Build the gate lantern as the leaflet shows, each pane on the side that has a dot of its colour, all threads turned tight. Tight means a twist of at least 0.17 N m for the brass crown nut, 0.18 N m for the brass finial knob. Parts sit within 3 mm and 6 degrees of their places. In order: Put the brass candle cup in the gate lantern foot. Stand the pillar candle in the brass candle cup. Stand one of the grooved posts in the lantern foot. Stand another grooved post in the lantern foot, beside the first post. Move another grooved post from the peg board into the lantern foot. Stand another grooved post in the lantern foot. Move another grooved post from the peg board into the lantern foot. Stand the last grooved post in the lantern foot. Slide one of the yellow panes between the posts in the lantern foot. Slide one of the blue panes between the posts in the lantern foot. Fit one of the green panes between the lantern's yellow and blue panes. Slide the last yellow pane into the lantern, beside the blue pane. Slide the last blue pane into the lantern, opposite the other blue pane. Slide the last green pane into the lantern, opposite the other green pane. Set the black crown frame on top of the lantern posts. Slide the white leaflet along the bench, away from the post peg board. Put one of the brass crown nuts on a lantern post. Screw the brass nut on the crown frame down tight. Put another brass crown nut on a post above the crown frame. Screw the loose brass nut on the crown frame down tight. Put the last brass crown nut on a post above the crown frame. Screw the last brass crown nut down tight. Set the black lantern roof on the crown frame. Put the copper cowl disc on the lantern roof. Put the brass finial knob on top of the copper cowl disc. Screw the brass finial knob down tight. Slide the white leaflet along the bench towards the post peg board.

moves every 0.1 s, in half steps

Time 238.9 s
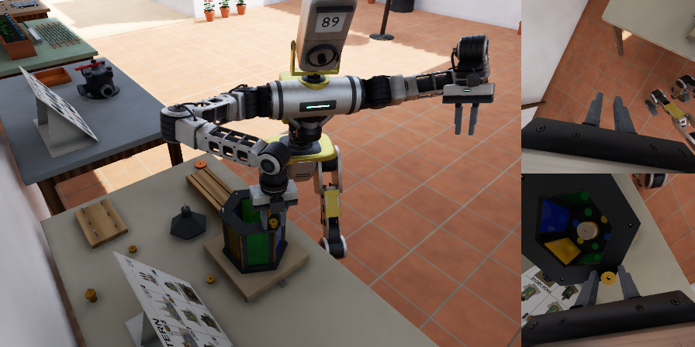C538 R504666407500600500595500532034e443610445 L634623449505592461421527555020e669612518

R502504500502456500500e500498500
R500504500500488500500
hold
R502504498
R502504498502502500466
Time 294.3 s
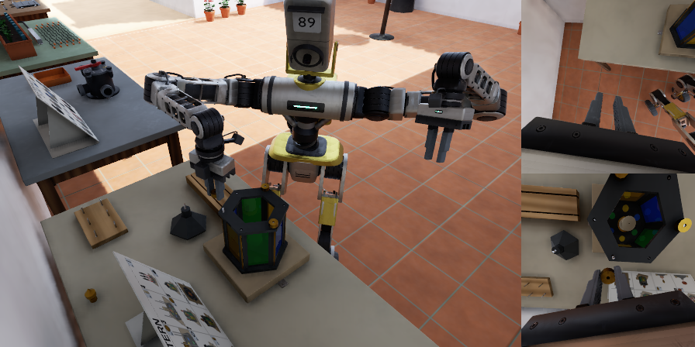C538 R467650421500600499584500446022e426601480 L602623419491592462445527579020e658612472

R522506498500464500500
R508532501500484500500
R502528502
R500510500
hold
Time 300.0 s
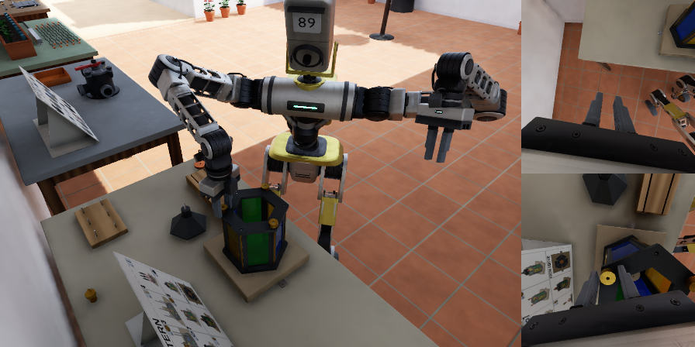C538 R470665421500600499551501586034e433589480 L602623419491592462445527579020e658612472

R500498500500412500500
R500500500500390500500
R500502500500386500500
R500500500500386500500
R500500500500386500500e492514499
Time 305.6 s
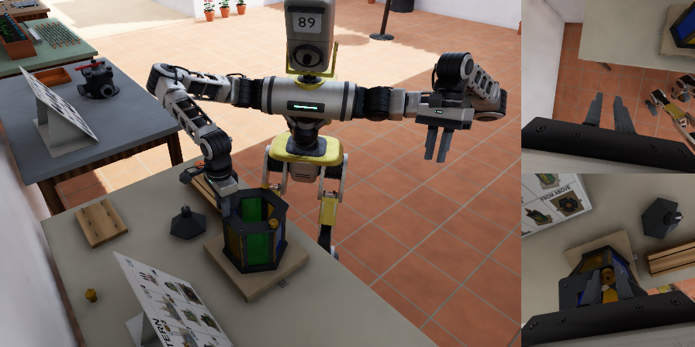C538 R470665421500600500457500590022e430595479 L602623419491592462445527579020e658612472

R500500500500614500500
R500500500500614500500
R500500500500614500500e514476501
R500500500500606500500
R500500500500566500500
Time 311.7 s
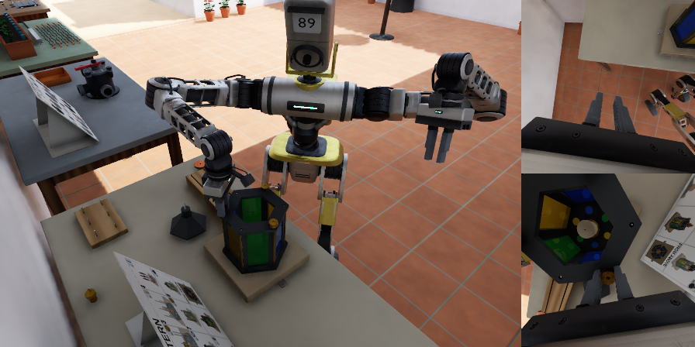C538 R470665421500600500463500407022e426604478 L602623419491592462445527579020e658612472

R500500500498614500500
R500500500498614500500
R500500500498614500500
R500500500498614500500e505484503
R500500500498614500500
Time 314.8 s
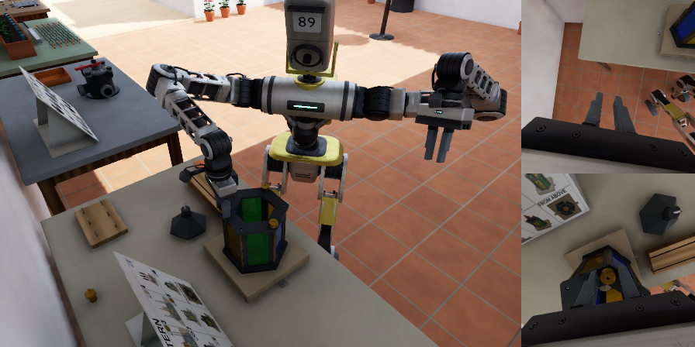C538 R470666421500600500445500584034e429596479 L602623419491592462445527579020e658612472

R500500500500386500500e496512499
R500502500500386500500
R500500500500386500500
R500500500500386500500
R500500500500388500500
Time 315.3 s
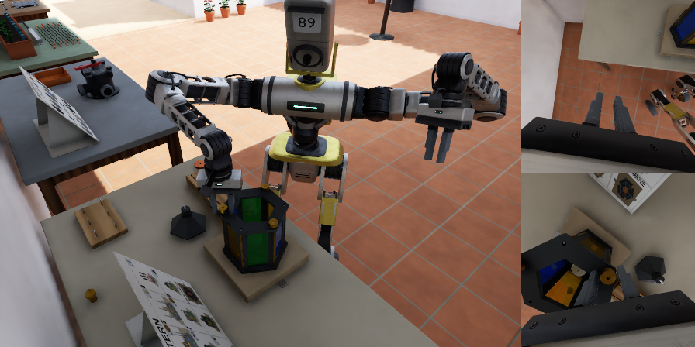C538 R470666421500600500400500493034e428600479 L602623419491592462445527579020e658612472

R500500500500388500500e496508501
R500500500500386500500
R500500500500386500500
R500500500500386500500
R500500500500386500500e498508498
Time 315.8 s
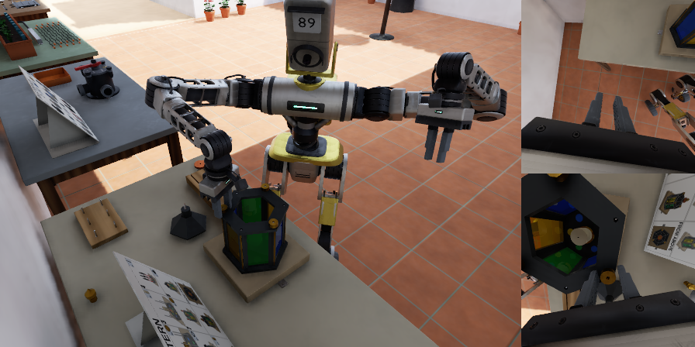C538 R470666421500600500447500415034e426604478 L602623419491592462445527579020e658612472

R500500500500386500500
R500500500500386500500
R500502500500388500500
R500500500500388500500e500506498
R500500500500386500500
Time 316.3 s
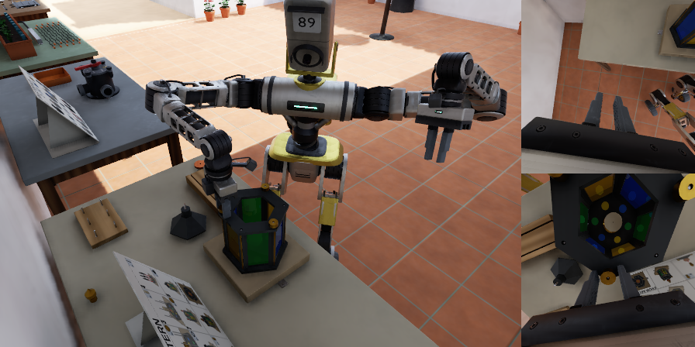C538 R470666421500600500557500418034e426606478 L602623419491592462445527579020e658612472

R500500500500386500500
R500500500500386502500
R500500500500386502500
R500500500500394500500e498506500
R498500500500434500500
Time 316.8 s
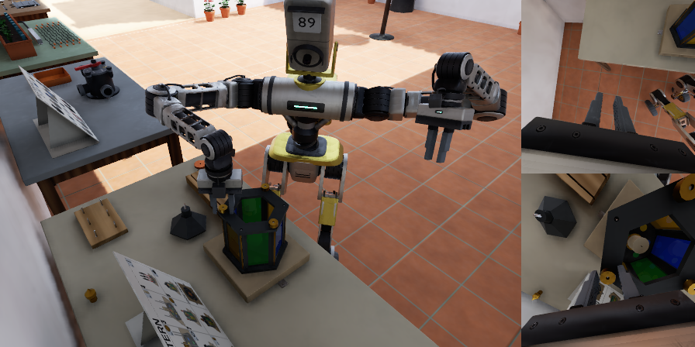C538 R470666421500600500600500508034e425609478 L602623419491592462445527579020e658612472

R500500500500476500500
hold
hold
R500500500500500500466
hold
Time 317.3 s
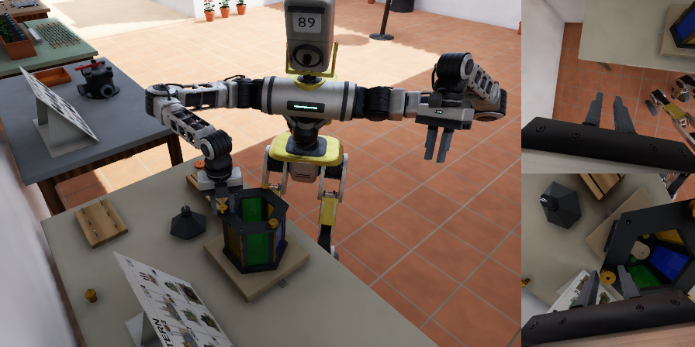C538 R470666421500600500598500518023e425609478 L602623419491592462445527579020e658612472

hold
hold
R500500500500508500500
R500500500500548500500
R500500500500590500500
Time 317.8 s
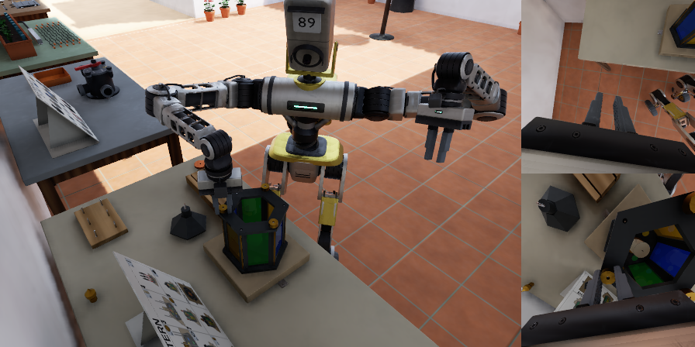C538 R470666421500600499599500512022e425609478 L602623419491592462445527579020e658612472

R500500500500610500500e502488502
R500500500500612500500
R500500500500614500500
R500500500500614500500e502488502
R500500500500614500500
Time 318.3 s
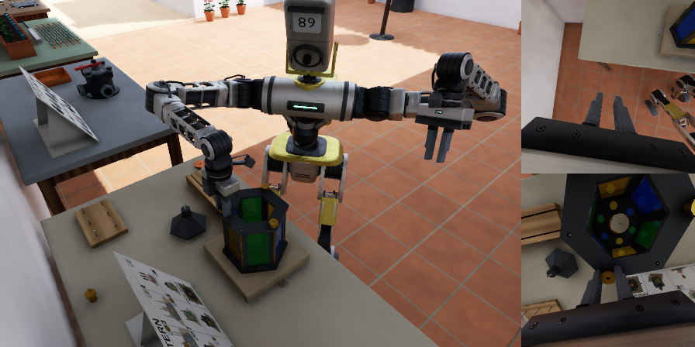C538 R470666421500600500563500422022e426606478 L602623419491592462445527579020e658612472

R500500500500614500500
R500500500498614500500e502490502
R500500500498614500500
R500500500498614500500e503484504
R500500500498614500500
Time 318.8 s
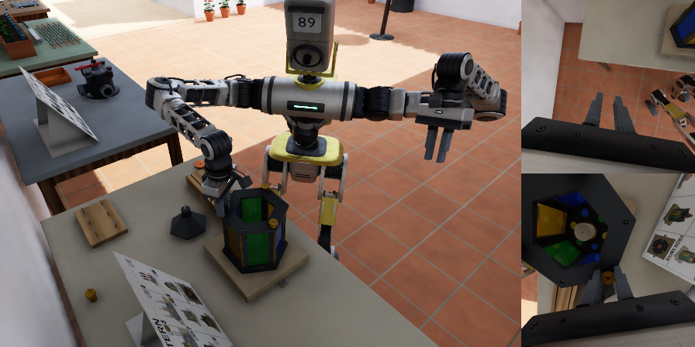C538 R470666421500600500453500412022e427603478 L602623419491592462445527579020e658612472

R500500500498614500500
R500500500498612500500e505486503
R500500500498612500500
R500500500498614500500
R500500500500614500500e506482501
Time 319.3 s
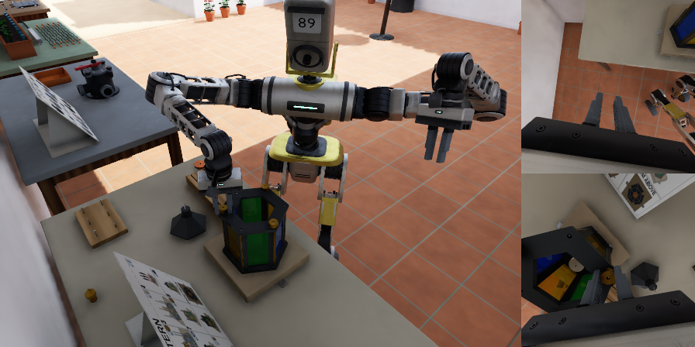C538 R470666421500600500401500486022e428600479 L602623419491592462445527579020e658612472

R500502500500614500500
R500502500500614500500
R500502500500614500500
R500502500498614500500e509482502
R500502500500614500500
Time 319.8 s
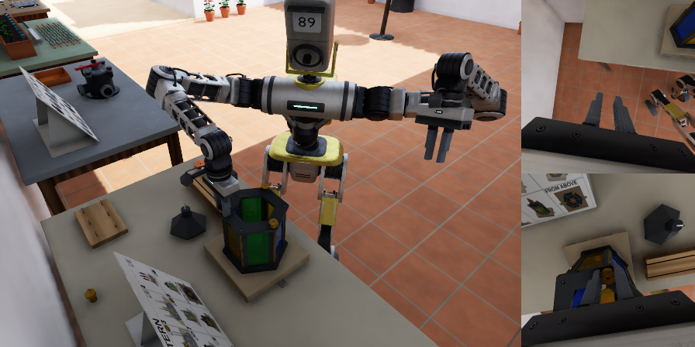C538 R470666421500600500448500586022e430595479 L602623419491592462445527579020e658612472

R500502500500614500500
R500502500500614500500
R500502500500614500500e513476502
R500502500500606500500
R500502500500566500500
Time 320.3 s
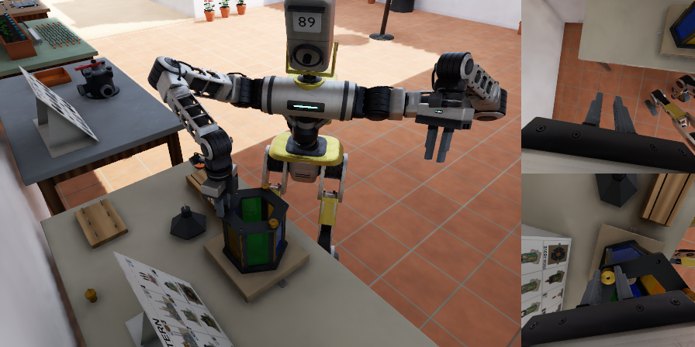C538 R470666421500600500539500592022e433590479 L602623419491592462445527579020e658612472

R500502500500524500500
hold
hold
R500502500500500500512
hold
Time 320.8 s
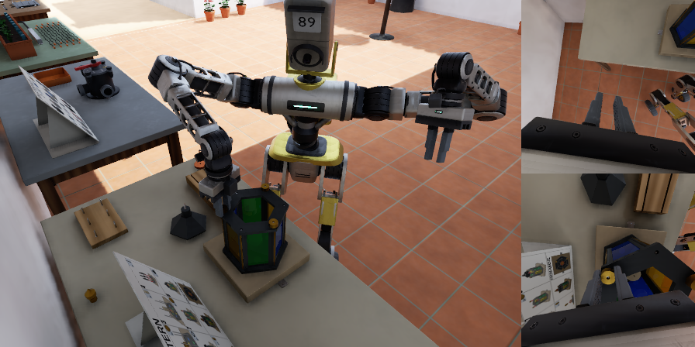C538 R470666421500600500557500582024e433590479 L602623419491592462445527579020e658612472

hold
hold
R500502500498492500500
R500502500498452500500
R500502500500410500500
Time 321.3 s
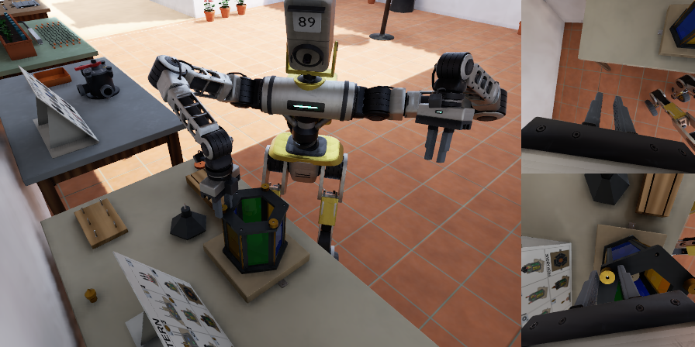C538 R471666421500600499545501590034e432590479 L602623419491592462445527579020e658612472

R498502500500390502500
R496502499500386500500
R498502498500386500500e492516499
R498502498500386500500
R500502500500386500500
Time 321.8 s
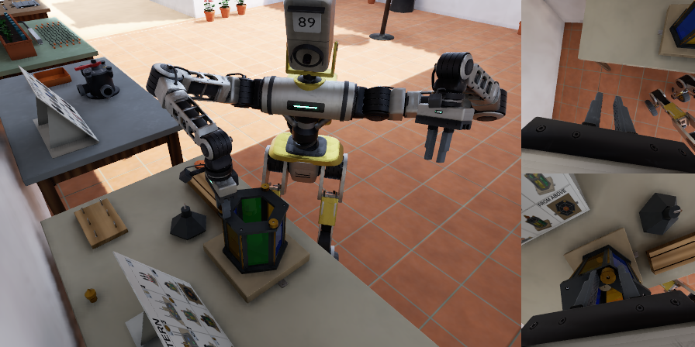C538 R470666421500600500455500589034e430596479 L602623420491592462445527579020e658612472

R498502500500386500500
R500502500500386500500
R502502500500386500500e496512499
R502502502500386500500
R500502502500386502500
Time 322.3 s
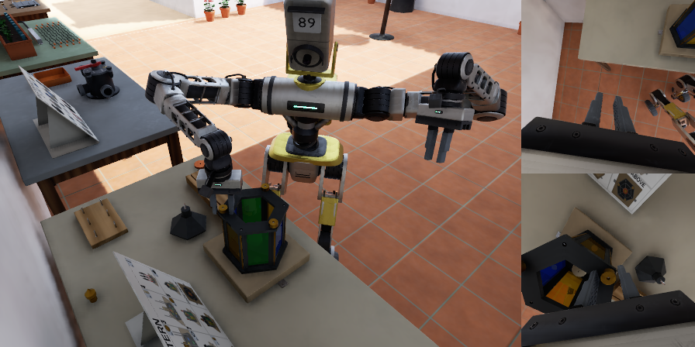C538 R470666421500600500400500494034e428600479 L602623419491592462445527579020e658612472

R498502502500386502500
R498502502500386500500e496510499
R498502500500386500500
R498502500500386500500
R498502500500386502500
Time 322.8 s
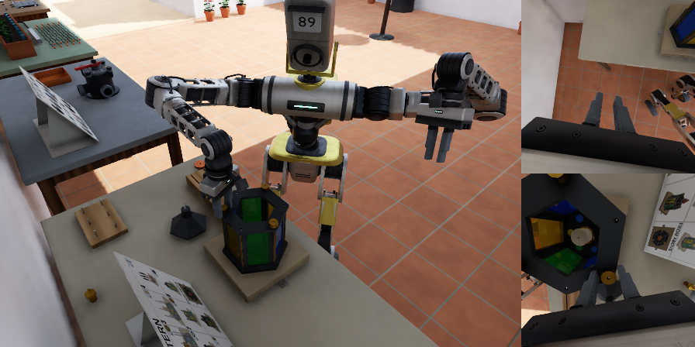C538 R470666421500600499457500410034e426604478 L602623419491592462445527579020e658612472

R498502500500386502500
R498502498500386500500e500506498
R498502498500386500500
R498502500500386500500
R500502500500386500500
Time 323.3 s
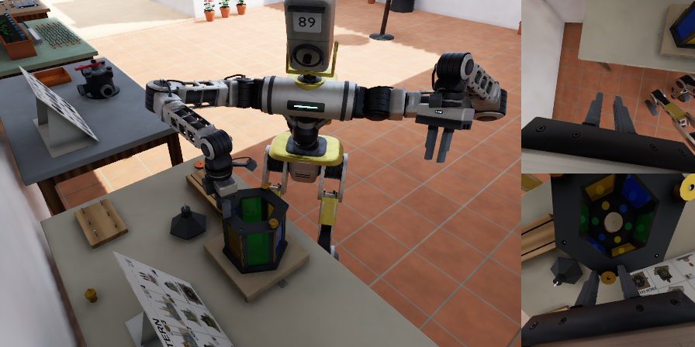C538 R470666421500600500557500418034e425607478 L602623420491592462445527579020e658612472

R500502498500386500500
R498502498500386502500e502502498
R500502500500386500500
R502502502500394500500
R500502502500434500500
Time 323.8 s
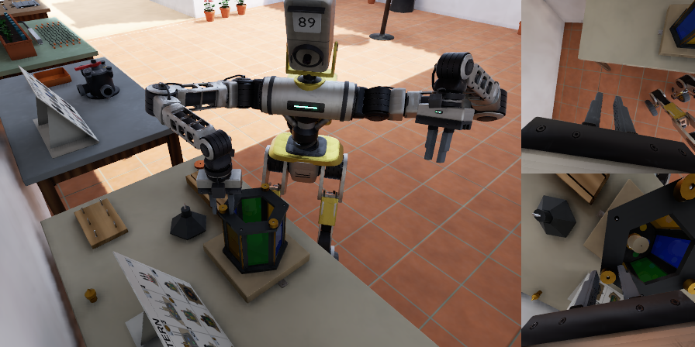C538 R470666421500600499600500508034e425609478 L602623419491592462445527579020e658612472

R500502500500474502500
hold
hold
R498502500500502500466
hold
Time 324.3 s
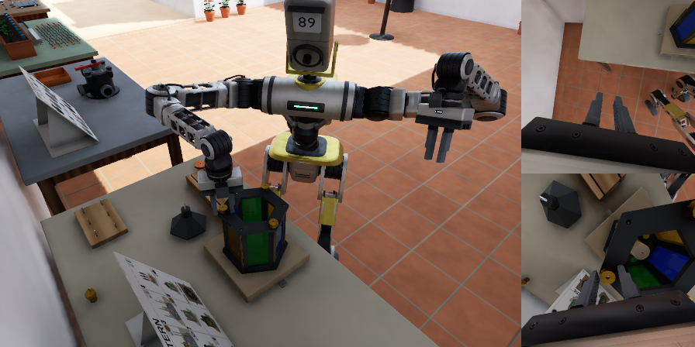C538 R470666421500600499598500519023e425609478 L602623419491592462445527579020e658612472

hold
hold
R500502502500508500500
R500502502500546500500
R500502502500588500500
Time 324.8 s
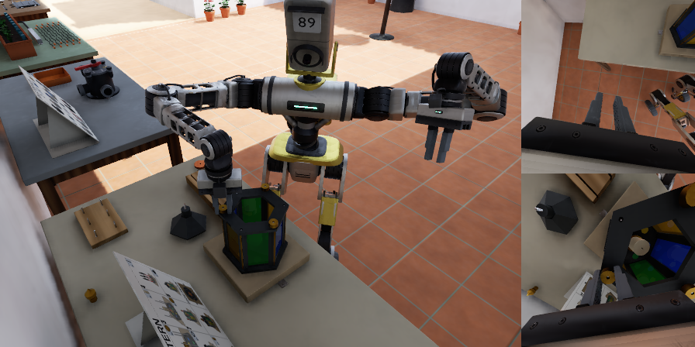C538 R470666421500600499600500506022e425609478 L602623419491592462445527579020e658612472

R500502500500608500500e502488502
R500502500500612500500
R500502500500612498500
R500502500500612498500
R500502500500612500500e502488502
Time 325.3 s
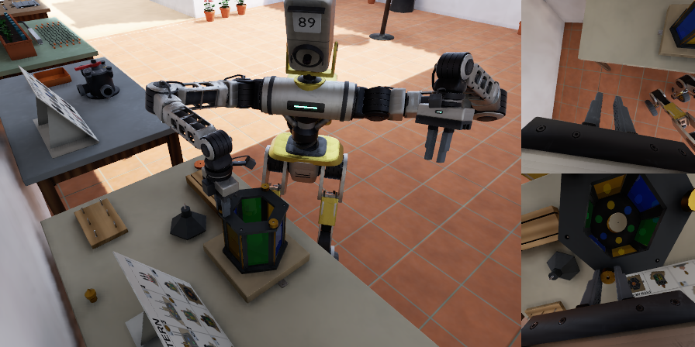C538 R470666421499600500550500413022e425607478 L602623419491592462445527579020e658612472

R500502500500614500500
R500502500500614498500
R500502500498612500500e503486504
R500502500498610500500
R500502500498610500500
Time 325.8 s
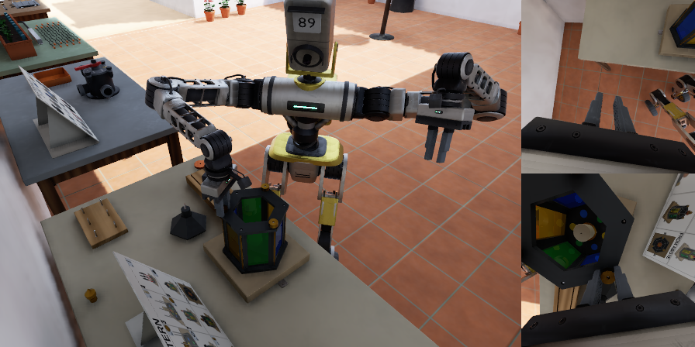C538 R470666421500600500451500413022e426604478 L602623419491592462445527579020e658612472

R500502500500612500500
R500502500500612500500e504486501
R500502500498610500500
R500502500498610500500
R500502500500610500500e506484501
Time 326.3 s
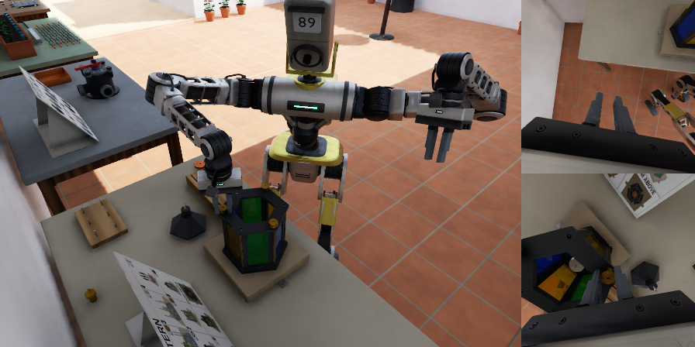C538 R470666421500600500400500497022e427601479 L602623419491592462445527579020e658612472

R500502500500612500500
R500502500500612500500
R500502500500610500500
R500502500500610500500e509480502
R500502500500612500500
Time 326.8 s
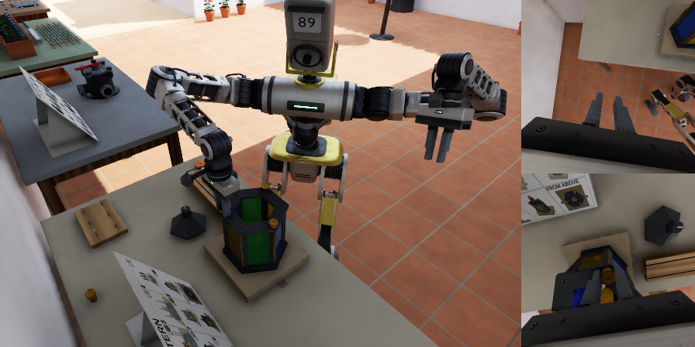C538 R470666421500600500446500584022e429596479 L602623419491592462445527579020e658612472

R500502500500612500500
R500502500500604500500
R500502500500568500500
hold
hold
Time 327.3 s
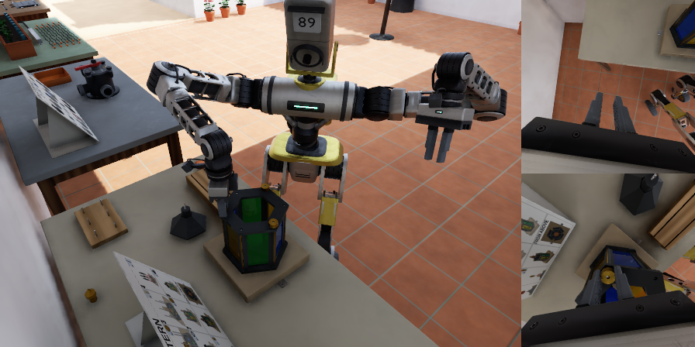C538 R470666421500600500501500600023e431593479 L602623419491592462445527579020e658612472

hold
R500502500500504500514
hold
hold
R500502500
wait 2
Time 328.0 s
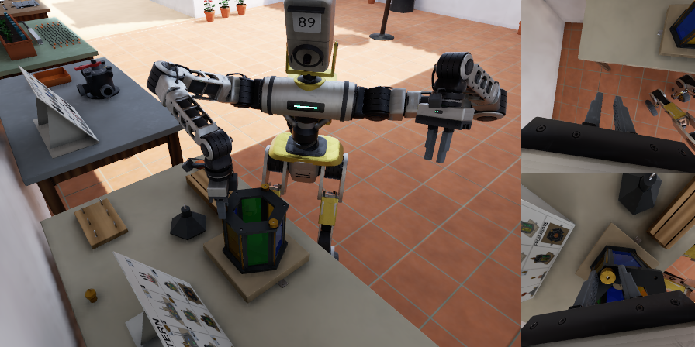C538 R470666421500600500504500600036e431593479 L602623419491592462445527579020e658612472

R500480500500498500516
R496460503
R483452517499490494500
R464462535500480490500
R441490556501470484500
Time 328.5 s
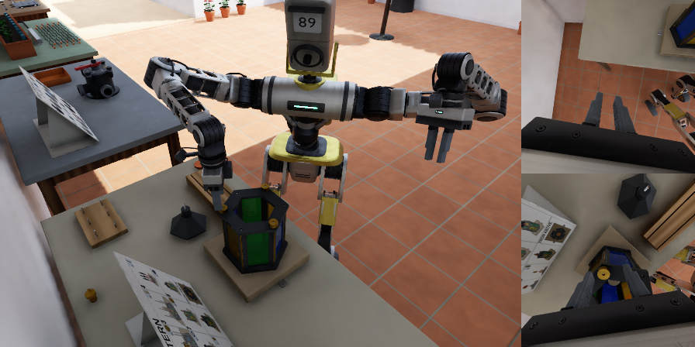C538 R466657425504600500496500600052e426592486 L602623419491592462445527579020e658612472

R428518570502462479500e433542586
R426548573504462479500
R433564567507464480500
R435572567507466482500e461572562
R433570565507466484500
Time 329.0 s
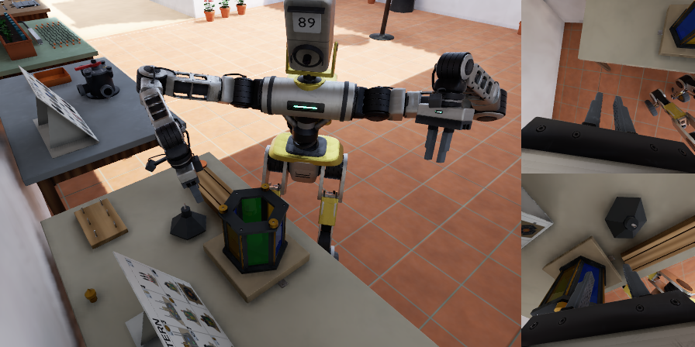C538 R450668442520598507466500594052e411608506 L602623419491592462445527579020e658612472

R438564560508470486500
R447554553508474488500
R461542542506478491500
R471532530505484493500e495524517
R484518515502492498500
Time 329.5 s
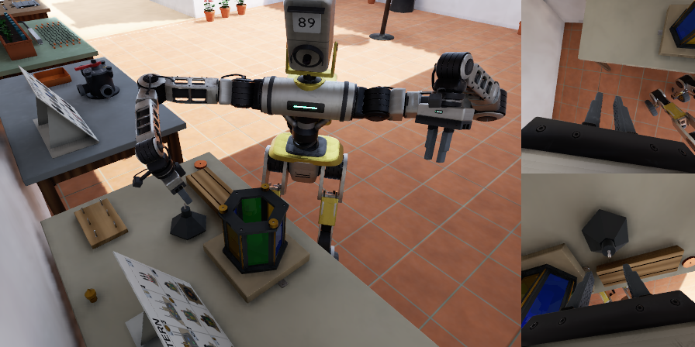C538 R435682456528594519444500583052e408617516 L602623419491592462445527579020e658612472

hold
hold
hold
hold
R498522500
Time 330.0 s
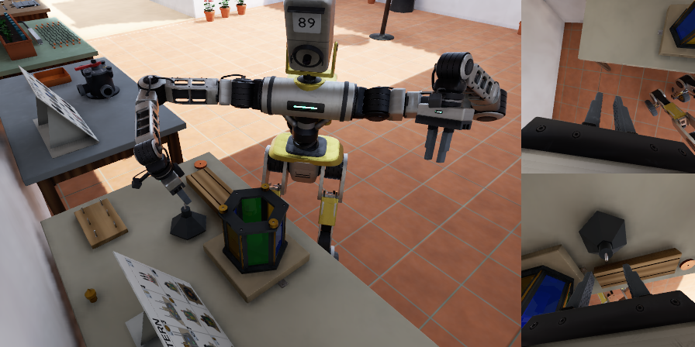C538 R434684457528594519442500582052e408618516 L602623419491592462445527579020e658612472

R498546500
R500560500
R500562500500498500500
R500556500
R498542498500500500500
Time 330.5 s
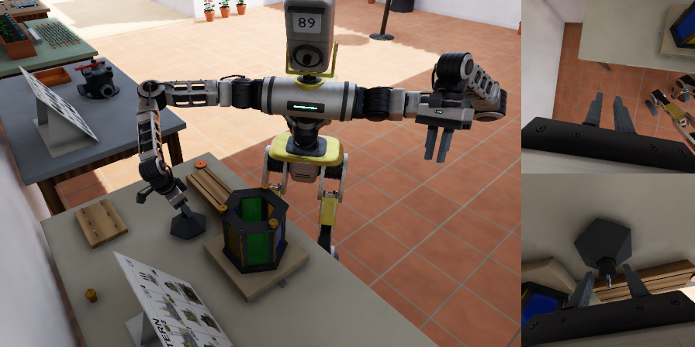C538 R434698457528594520442500581052e408621513 L602623419491592462445527579020e658612472

R500522498
hold
R500500500
hold
R500500500500500500460
R500500500500500500460
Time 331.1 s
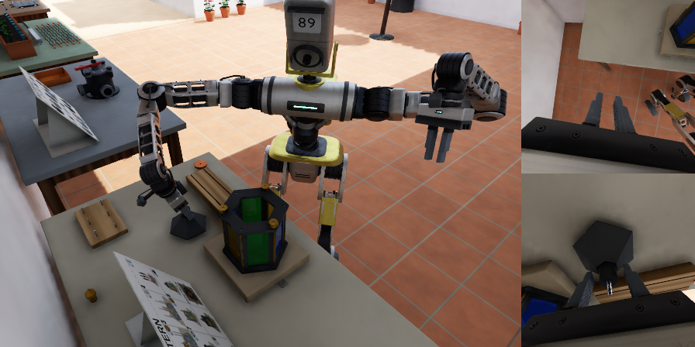C538 R434701457528594520442500581052e408622512 L602623419491592462445527579020e658612472

R500500500500500500460
R500500500500500500490
R500500500500500500490
R500500500500500500490
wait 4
R500478500
R504454499
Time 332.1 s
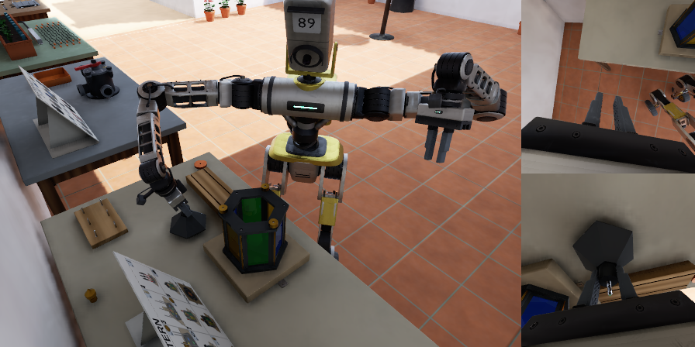C538 R434698457528594520442500581029e408621512 L602623419491592462445527579020e658612472

R515428491500504500500
R526410485500506500500
R535398479500508500500e503470495
R544392475500510500500e506464487
R548390473500510500500e509460480
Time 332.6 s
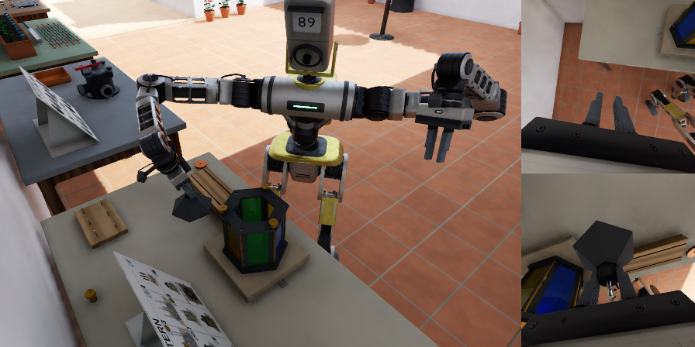C538 R441676453529594518447500585029e408615512 L602623419491592462445527579020e658612472

R548390473500510500500
R548390473500512500500
R550392472500512498500
R561404466500514498500
R575418457500518500500
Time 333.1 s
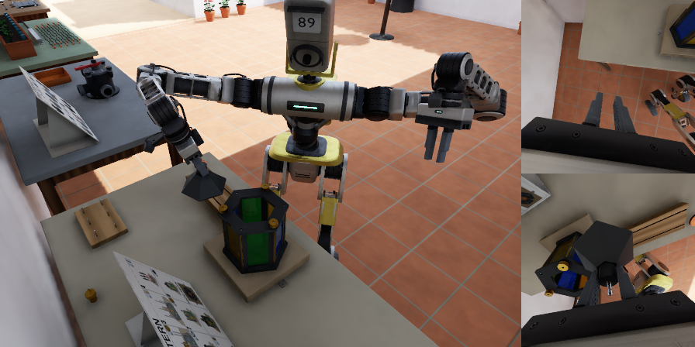C538 R455647445531594515457500590029e413604504 L602623419491592462445527579020e658612472

R590440449500522500500
R599458443500524500500e545454437
R603470440500524498500e551456436
R601476443500524498500e556462439
R592490448500522500500e553472445
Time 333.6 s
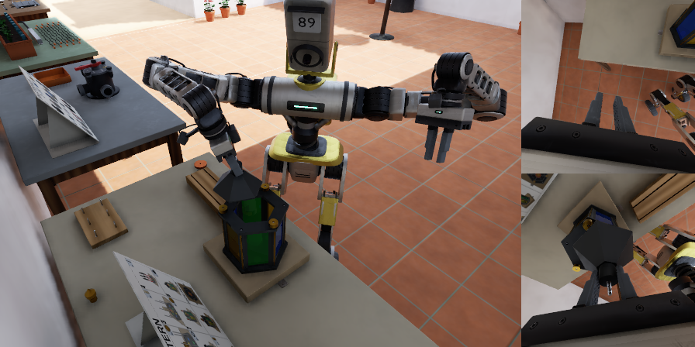C538 R482636430534594509477499597029e425592487 L602623419491592462445527579020e658612472

R575508456498520500500
R544526474
R514538489500504498500
R500528498
hold
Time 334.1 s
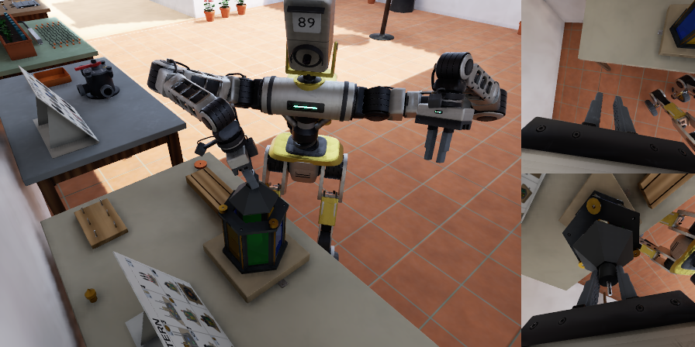C538 R492642424535594505486500599029e431592480 L602623419491592462445527579020e658612472

hold
hold
R500512500
R500526500
R500530500
R500524500
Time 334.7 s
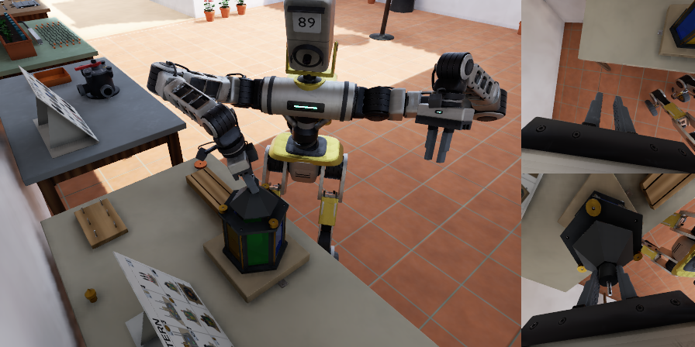C538 R492647424535594505486500599029e430594479 L602623419491592462445527579020e658612472

R500518502
R500514500
R500514500
R498512500
R500508500
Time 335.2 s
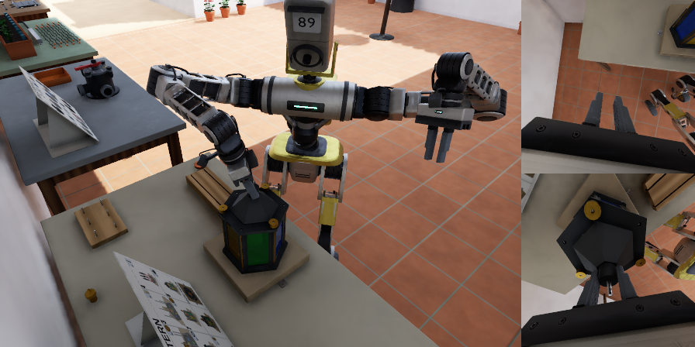C538 R492651424534594505486500599029e430596479 L602623419491592462445527579020e658612472

R500502500
R500502500500500500500
hold
R500504500500500500517
hold
R500502500
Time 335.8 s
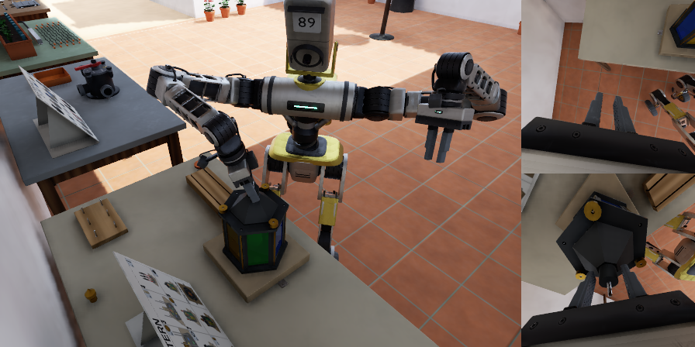C538 R492652424534594505486500599046e430596479 L602623419491592462445527579020e658612472

hold
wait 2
R500476500500500500530
R500448500
R498426502
R489424504501504504500
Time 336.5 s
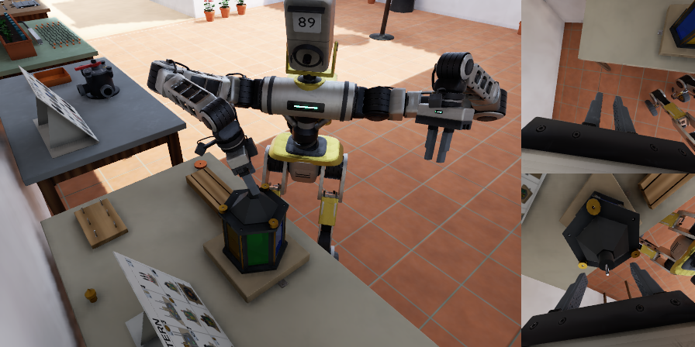C538 R492642424534594505486500599076e430593480 L602623419491592462445527579020e658612472

R451454519498512513500
R409492535498518523500e467484561
R382512544499524527500e457494573
R376514545501524528500e456504571
R384514544501524528500e463510564
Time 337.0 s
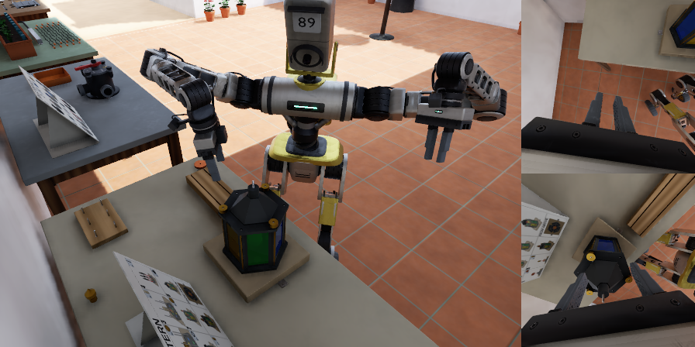C538 R465638434514599499506500600076e422590495 L602623419491592462445527579020e658612472

R396514542503522526500e470512556
R419512533504516520500e477512543
R441508523503512516500
R468504512
hold
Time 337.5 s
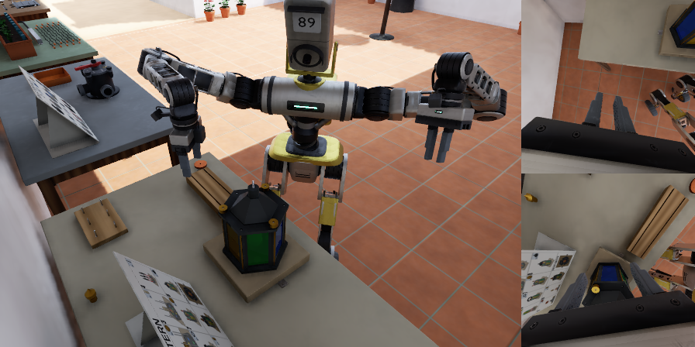C538 R449641441500600500517500598076e417592505 L602623419491592462445527579020e658612472

hold
R500500500
hold
B498500494
B494500483
B490500469
